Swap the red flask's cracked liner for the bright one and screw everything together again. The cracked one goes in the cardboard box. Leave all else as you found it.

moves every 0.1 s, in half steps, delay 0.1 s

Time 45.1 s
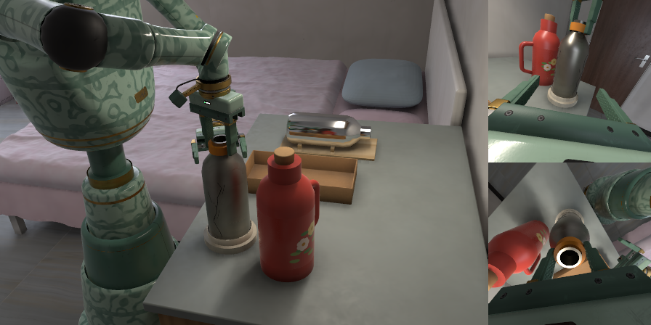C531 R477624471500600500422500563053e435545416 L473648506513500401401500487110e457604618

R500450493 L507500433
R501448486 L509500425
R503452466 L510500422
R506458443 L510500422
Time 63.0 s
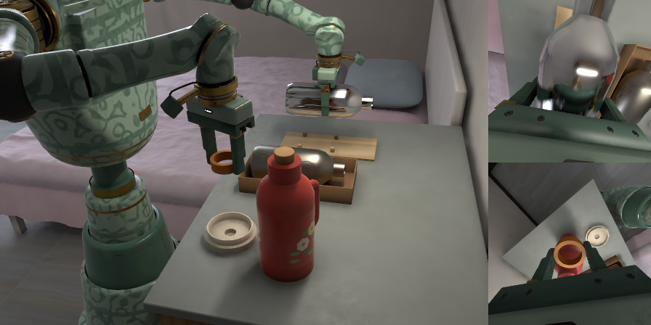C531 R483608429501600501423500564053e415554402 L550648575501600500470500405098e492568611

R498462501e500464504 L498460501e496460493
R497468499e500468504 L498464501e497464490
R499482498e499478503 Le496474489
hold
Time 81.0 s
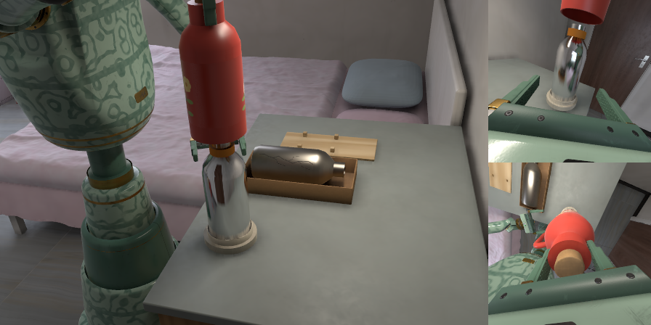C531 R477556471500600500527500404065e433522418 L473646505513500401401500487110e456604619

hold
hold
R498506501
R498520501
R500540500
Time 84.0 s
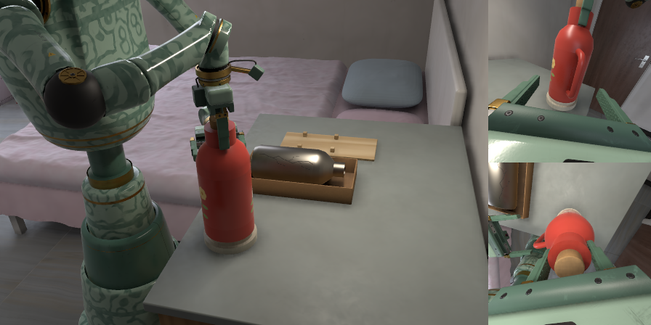C531 R477619471500600500527500404065e429569417 L473646505513500401401500487110e456604619

R500506500499500498500
R498504501
hold
hold
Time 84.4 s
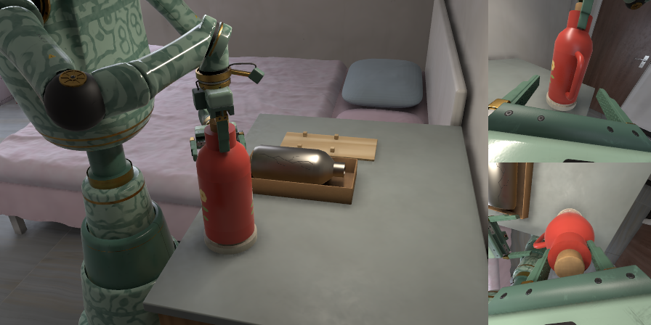C531 R477620472500600500527500404065e429569417 L473646505513500401401500487110e456604619

R499512498
R499518498499506498500
R499520498500536500500
R499520498500574500500
R499520498500598500500
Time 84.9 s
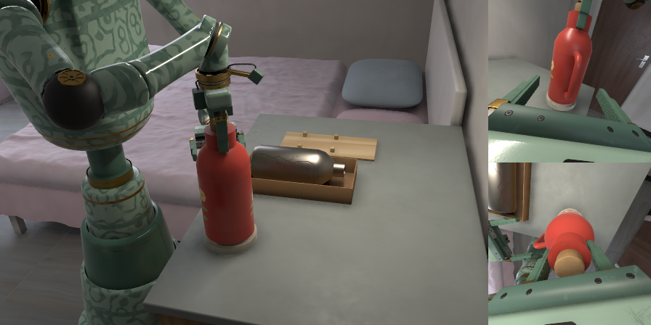C531 R477620472500600500508500400065e430568417 L473646505513500401401501487110e456604619

R499520498500610500500
R499520498500614500500e499500498
R499520498500616500500
R499520498500616500500
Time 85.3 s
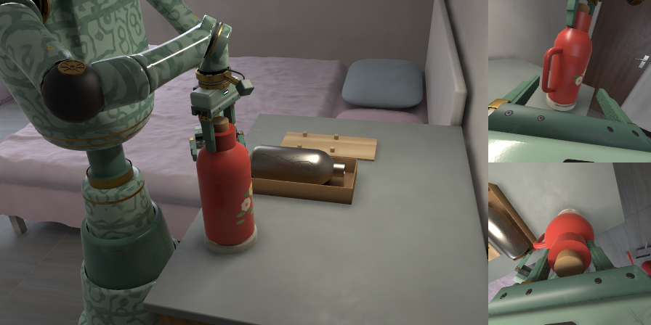C531 R477620472500600500433500426065e431565416 L473646505513500401401500487110e456604619

R499520498502614499500
R499520498502614499500
R499520498502616499500
R499520498502616499500
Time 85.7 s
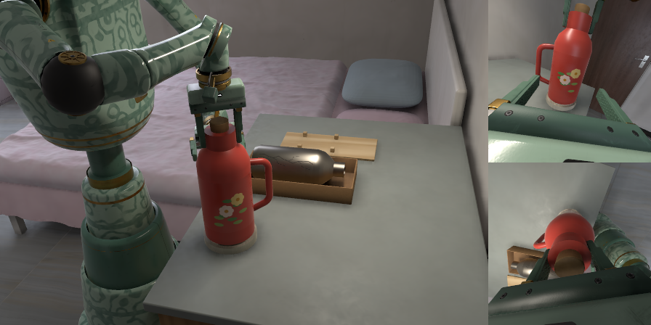C531 R477620472500600500400500490065e431562416 L473646506513500401401501487110e456604619

R499520498501616497500
R499520498501616497500e497502499
R499520498501616497500
R499520498501614497500
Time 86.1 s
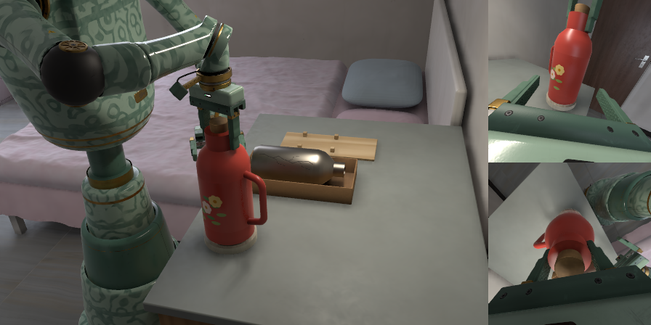C531 R477620472499600500428500570065e432558416 L473646506513500401401500487110e456604619

R499520498499616498500
R498520497500614500500
R498520497500614500500
R499520498500614500500
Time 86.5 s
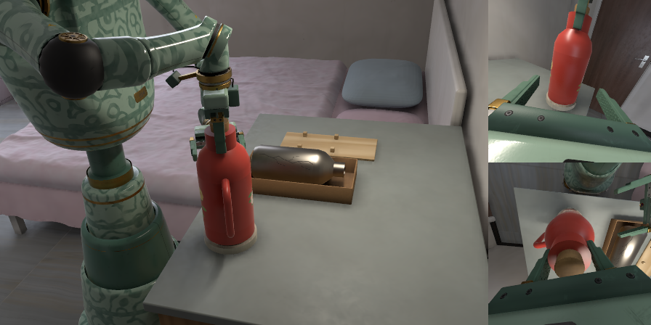C531 R477621472500600500515500599065e433554415 L473646505513500401401500487110e456604619

R499520498500616500500
R499520498502616499500
R499520498502608499500
R499520498502568499500
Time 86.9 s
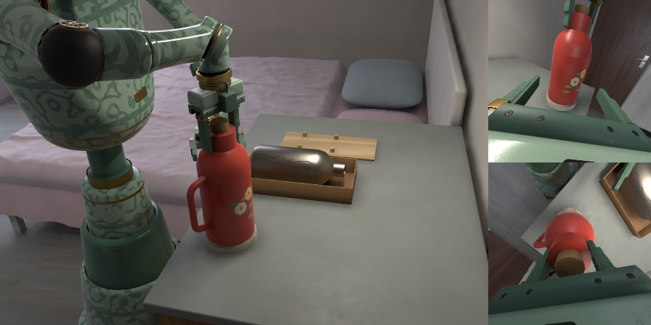C531 R477621471500600500585501553065e434550416 L473645505513500401401501487110e456604619

R499520498502526499500
hold
hold
R499510498
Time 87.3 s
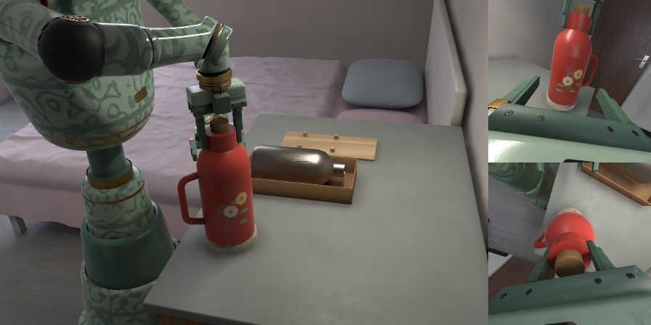C531 R477621471499600500594501535065e434549416 L473645505513500401401501487110e456604619

R499502498502500499515
R499500498
R498498501
R497498502499500498500
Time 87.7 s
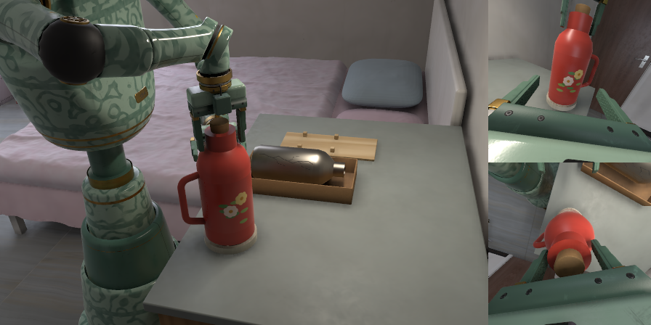C531 R477621471500600500594500535080e434549415 L473646505513500401401500487110e456604619

R498498501499492498500
R500500500500454500500e497514499
R502500499500412500500
R500500500500392500500
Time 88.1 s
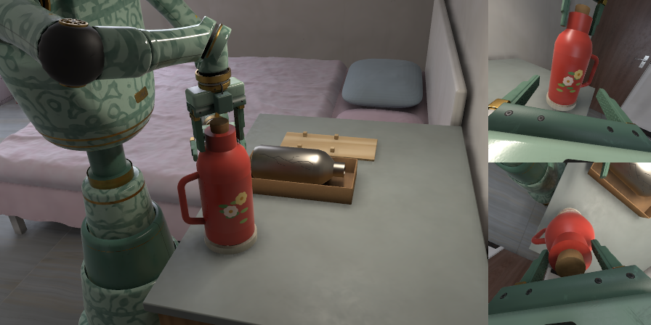C531 R477621471500600500576500564080e433551415 L473646505513500401401500487110e456604619

R498500501498388501500
R498500501498388501500
R500500500500386500500
R499500498500386500500
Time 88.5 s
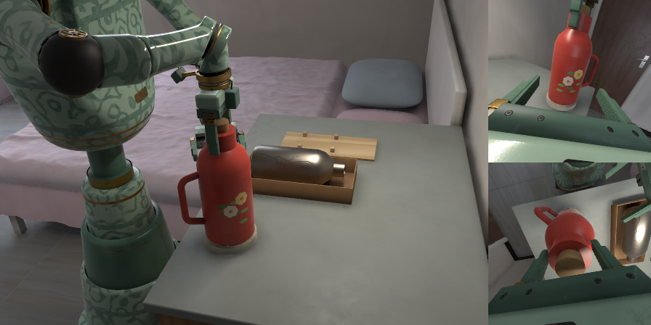C531 R477621471500600500503500600080e432555415 L473646505513500401401500487110e456604619

R500500500498388501500e497524502
R498500501497388499500
R498500501500388500500
R500500500500388500500
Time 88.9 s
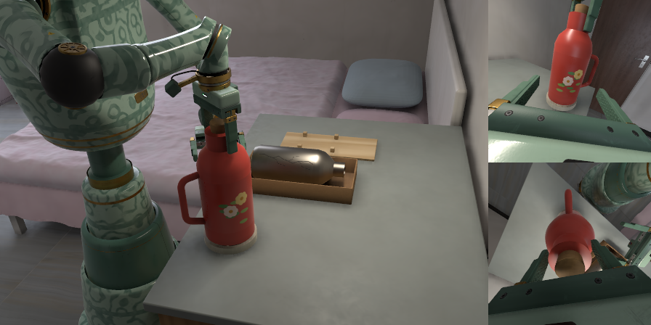C531 R477621471500600500427500568080e431559415 L473646505513500401401500487110e456604619

R500500500498388501500
R500500500497386499500
R498500501500388500500
R498500501500388500500
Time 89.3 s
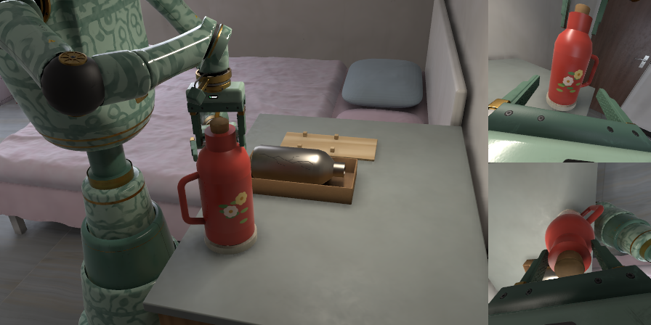C531 R477621471500600500400500491080e431563416 L473646505513500401401500487110e456604619

R499500498500388500500
R500500500500386500500e494524506
R500500500500388500500
R498500501499388498500
